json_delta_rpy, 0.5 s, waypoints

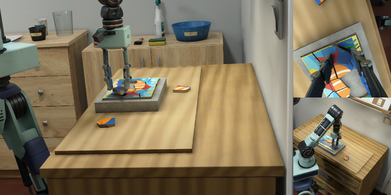R 382 244 95, -1 0 -100, -93 -38 1, 45. Base. Camera 1410 -860 491, -61 74 -29, 78 62 -7

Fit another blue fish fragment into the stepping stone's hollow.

{"arm": {"position": {"x": -4.0, "y": 1.9, "z": 0.0}, "rotation": {"roll": 0.4, "pitch": 0.4, "yaw": 2.5}, "grip": 0.26}, "base": {"forward": 0.3, "left": -0.6, "turn_left": 0.0}}
